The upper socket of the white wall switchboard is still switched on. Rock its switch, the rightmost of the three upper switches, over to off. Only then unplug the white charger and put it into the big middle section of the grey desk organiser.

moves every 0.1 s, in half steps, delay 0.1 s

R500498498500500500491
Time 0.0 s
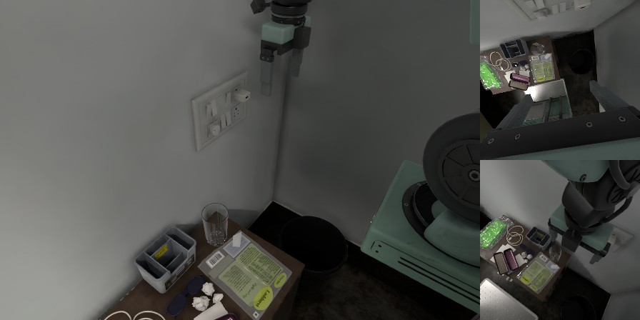C540 R525571401500600500558500581110e556459342

R498502502502500502500
R495506505505500507473
R492514513510500514500
R486518520515500519475
R481524523518500524500
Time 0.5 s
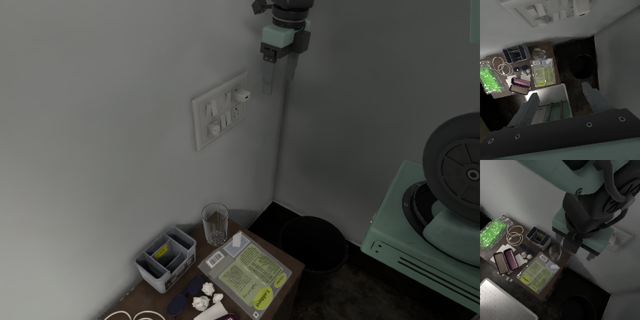C540 R523574404491599506558500581059e557459343

R478528529521500528476
R478530530523500531500
R480530533522500533476
R480528531521500530500
R483526527520500526500
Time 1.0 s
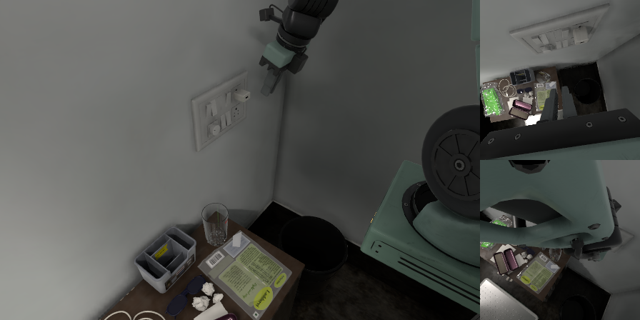C540 R518581411469592522558500581010e563461349

R483524523518500524490
R483526527519500528500
R480524531523500531500
R478522532524500533500
R476522530524498533500
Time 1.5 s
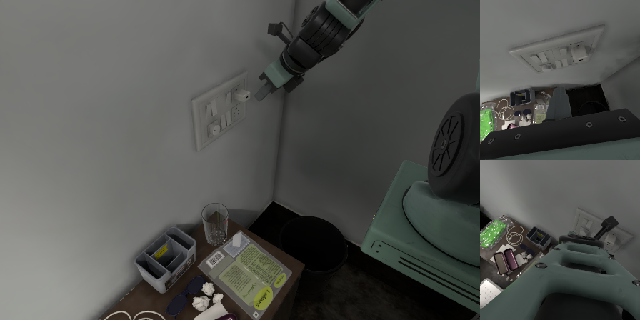C540 R514588418449578537558499581000e589474370

R478522532524500535500
R478522530522500535500
R478522530522500533500
R480522529523500531500e580672531
R483520523521500528500e562658518
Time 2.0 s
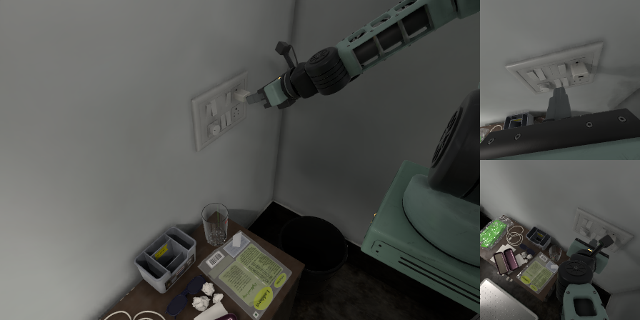C540 R508595427431553550558500581000e616510387

R487516518518500524500e544632506
R490510512513500517500e529598499
R494508509508500512500e521570496
R497502504505500507500e509536498
R498500500
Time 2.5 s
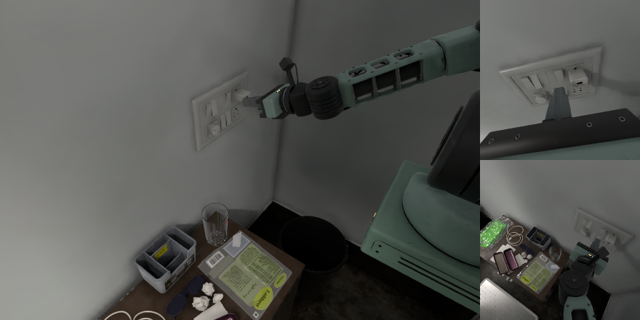C540 R506598432424535555558500581000e627540389

hold
hold
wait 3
R499496496
R499494496
hold
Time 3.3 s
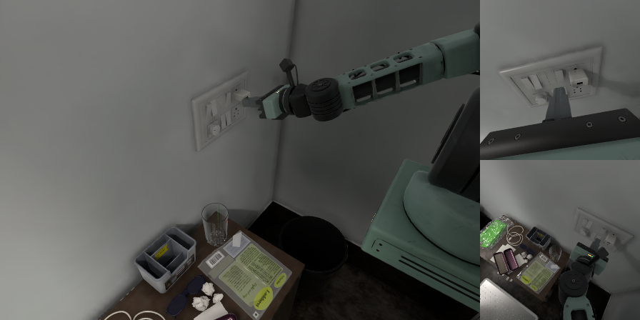C540 R506598431424534555558500581000e627542389

hold
hold
R489502506
R477508516
R463510524
R460506527
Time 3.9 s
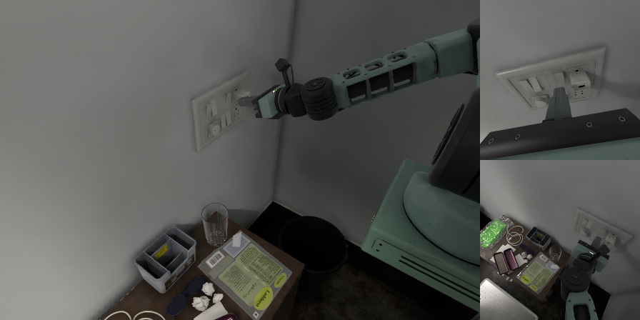C540 R503599434424534555558500581000e624542391

R465502522
R474500518e477508512
R479498512
R484498511
R491496504
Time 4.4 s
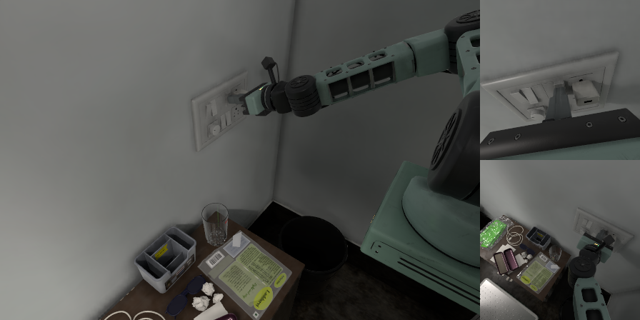C540 R495600439424534555558500581000e616544395

R496498501
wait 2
R508498491
R522498482
R540498469
R549498466502500502537
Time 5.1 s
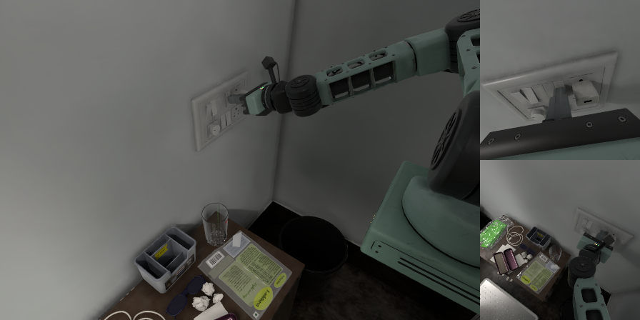C540 R497600437424534555558500581000e620543393

R544498484508500512500
R531500506514500521540e564616453
R523502520518500526540e553648445
R520502524519500528540e538652438
R516500523518500524534e522636439
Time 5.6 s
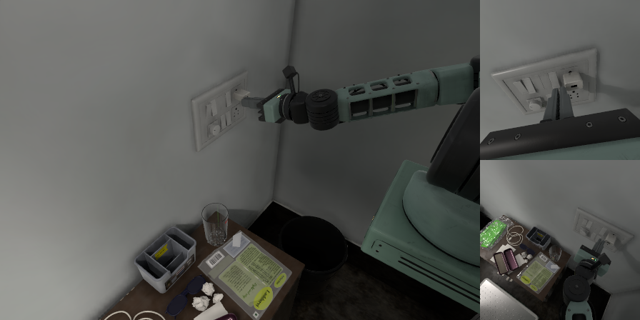C540 R506601437421520557559500581018e631562385

R513500519515500519500
R510500512510500514500
R507500507506500509500
R506498503505500507500
hold
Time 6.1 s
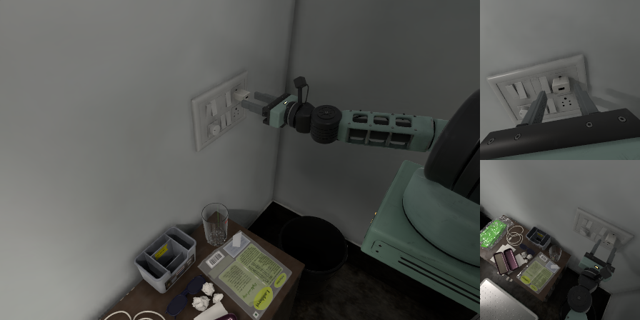C540 R509601441419502559559500581052e634588372

R500498498
hold
hold
R489496506
R479496512
R475498516
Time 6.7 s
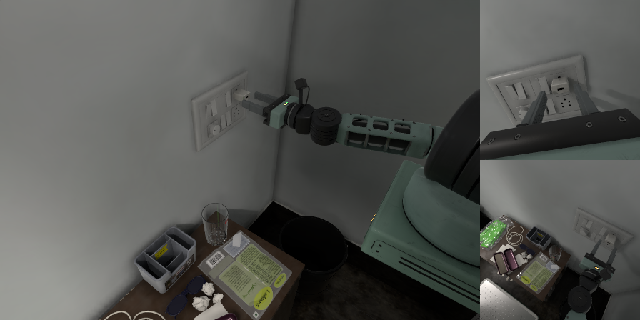C540 R509601442419500558558500581052e633591371

R479498512500502498500
R486498508
hold
hold
R501498496500500500460
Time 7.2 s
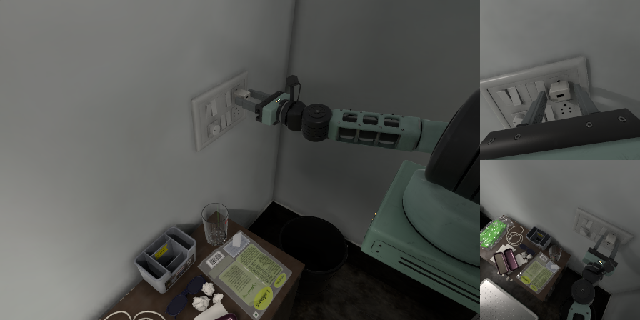C540 R505601445419500559559500581052e629590375

R501498496500500500460
R500498498500500500460
hold
R498498498500498500460
R499496496500498500490
R499496496500500500490
R508496489500500500490
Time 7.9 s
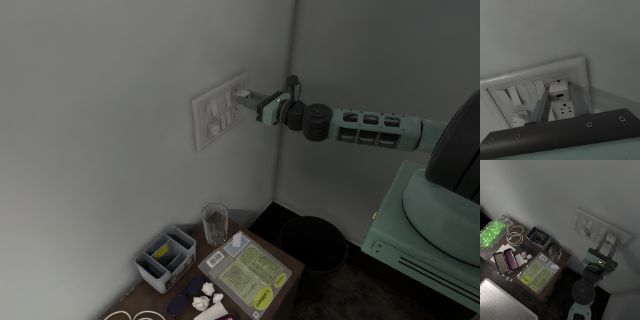C540 R505601445419500559559500581036e629589375

R515498483
R525498476
R531498473
R529496475
R522496482
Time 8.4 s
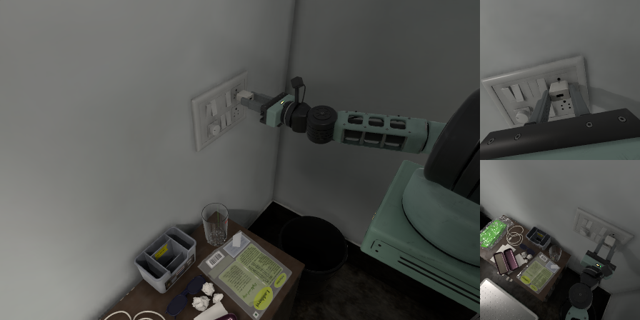C540 R509601443420500559559500580035e632589372

R512498490
hold
hold
hold
hold
R495504485497500495500
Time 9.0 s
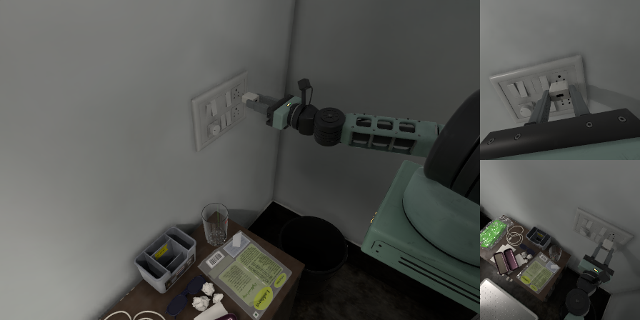C540 R511601440419501559559500581035e635589370

R487514469494500491500
R478524453489500484500
R473532440484500477500e483410558
R465540428481498472500e465400569
R460546421477498469500e441400575
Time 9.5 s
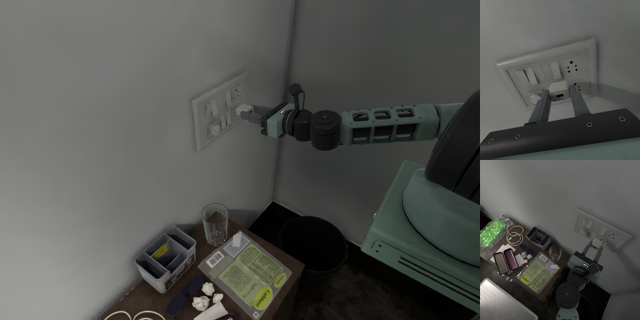C540 R507607430420516558559500581035e634576378

R458550419478500467500e421410575
R457552417478500465500e406424570
R454552418478500465500e393440563
R452552422476500467500e384452556
R450554421476500467500e373462548
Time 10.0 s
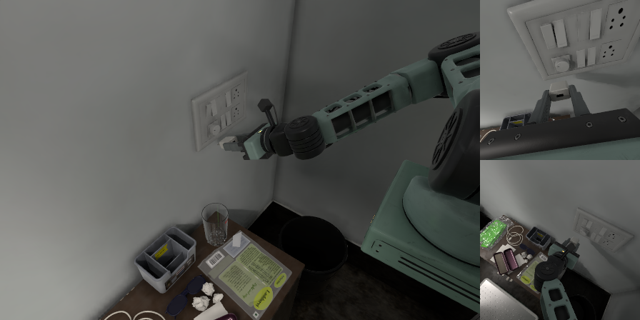C540 R494622408431552550559500581035e609554398

R448554421476500467500e371470539
R447554425478500467500e367480528
R445556427478500467500
R442556428478500467500
R440556428476500467500e362496497
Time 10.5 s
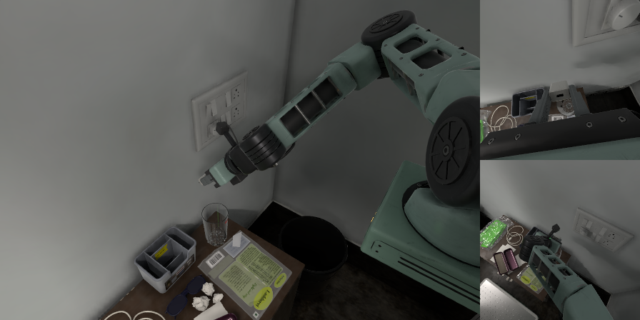C540 R482635391448576538558500581035e581550404

R440558430476500467500e372504488
R438558429476498467500e376514479
R435558433478498467500e374518468
R436558437479500470500e383526462
R443550445480500474500e403528462
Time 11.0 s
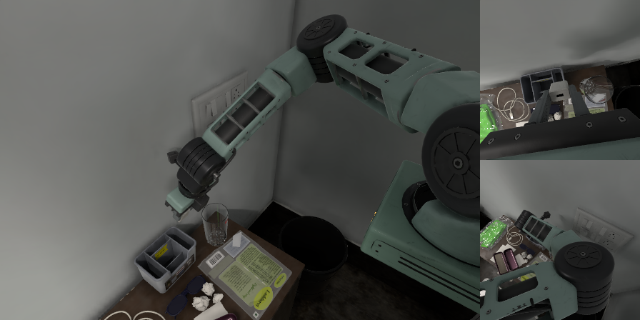C540 R464653373475595518558499582035e541553398

R452540454484500479500e421530463
R463528467487500483500e443528469
R476520475492500488500
R488510488495500493500
hold
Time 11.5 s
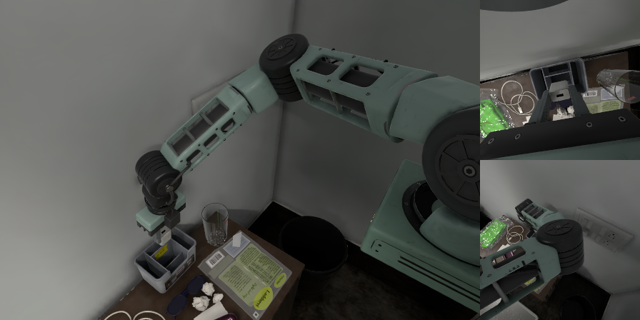C540 R455660365488599508558500582035e529558392

hold
R502498498
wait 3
R502498500
hold
R502498500
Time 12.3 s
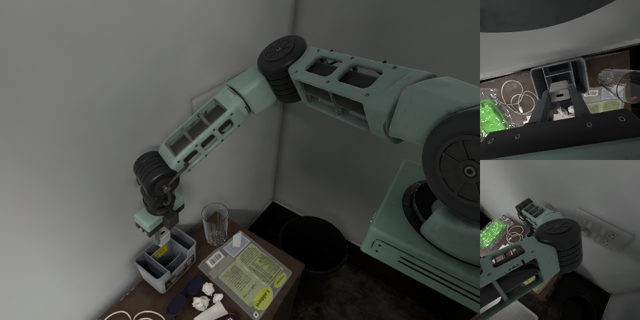C540 R455660365489599508558500582035e528559391

hold
hold
R500512498
R500530498
R501548496
R500558498502500502500
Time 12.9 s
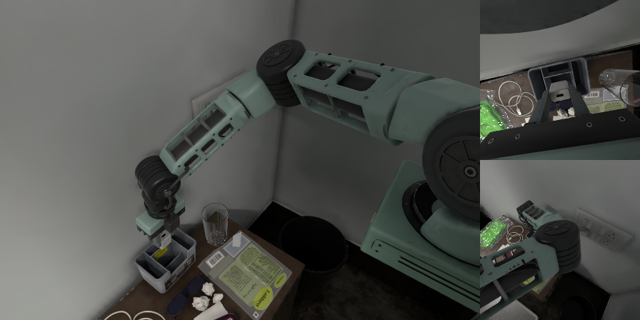C540 R455665365489599508558500582035e527560391

R500564498e494548487
R502564498e495552485
R503556496
R503546496
R503536496
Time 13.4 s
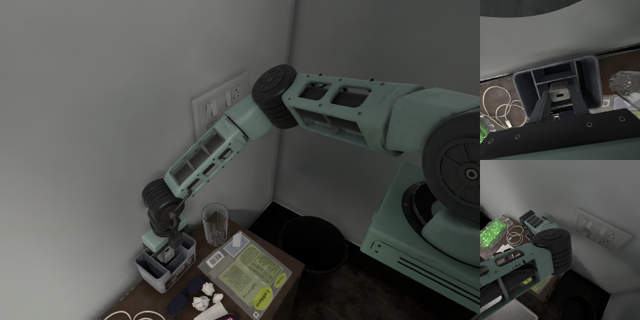C540 R455682365488599508558500581035e525573387

R502530498
R502524498
R500520498
R500510498
hold
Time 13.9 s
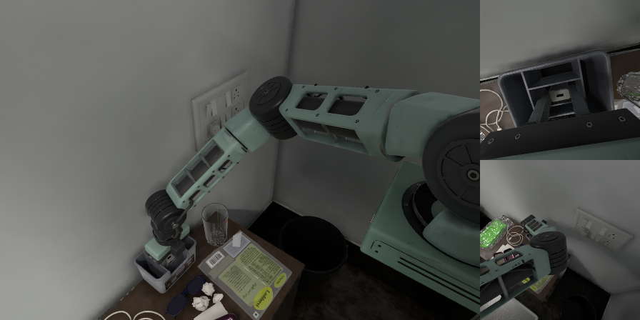C540 R456688364488599508558500581035e524577385

hold
R502500498500500500510
R502500498500500500503
hold
hold
hold
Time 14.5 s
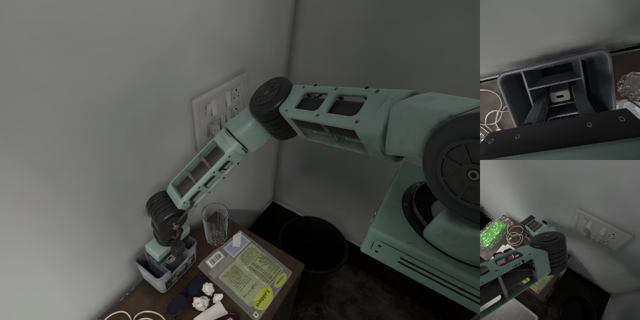C540 R456688364488599509558500582043e525577385

hold
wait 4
R498498500
hold
hold
hold
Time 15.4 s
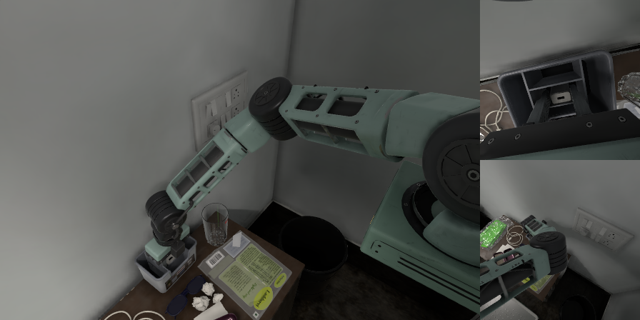C540 R455688364488599508558500582038e524577385

R500480498
R500460498e508478514
R500436498e510462520
R505426497500500500540e512452523
R512414492500500500540e514440525
R521412484500500498540e520436526
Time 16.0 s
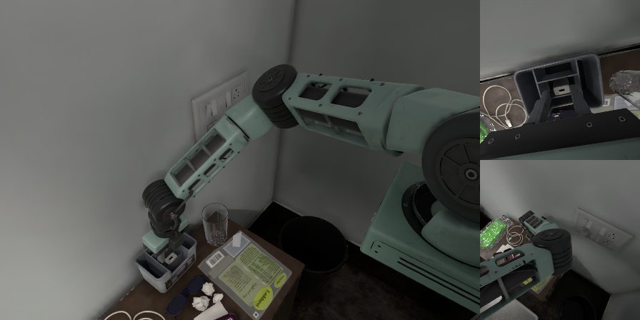C540 R456675364488599508558500582038e527567389

R526416480500500498540e518442522
R528426479500500500540e517450517
R523444484500500500536e519462516
R517462487
R509480494
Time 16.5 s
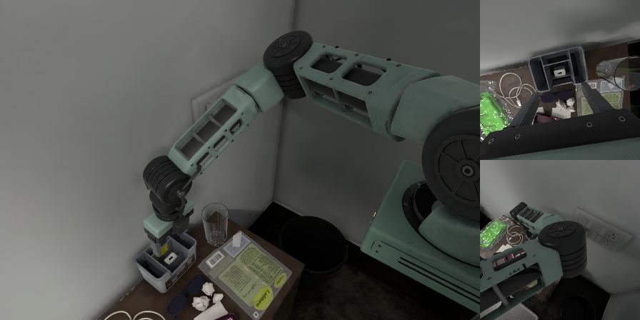C540 R462657360488599509558500582109e531555394

R505492497
hold
hold
hold
R500498498
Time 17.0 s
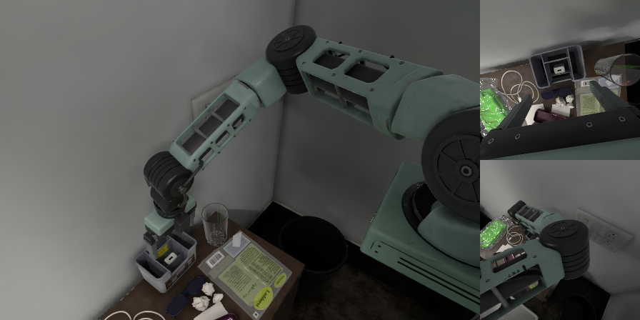C540 R463656359488599509558500582110e532555394

hold
hold
hold
hold
hold
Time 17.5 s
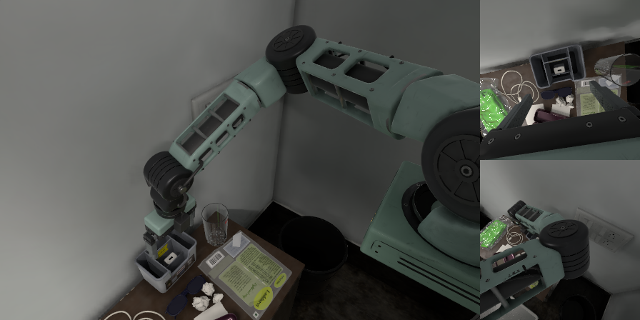C540 R463656359488599509558500582110e531555394

done
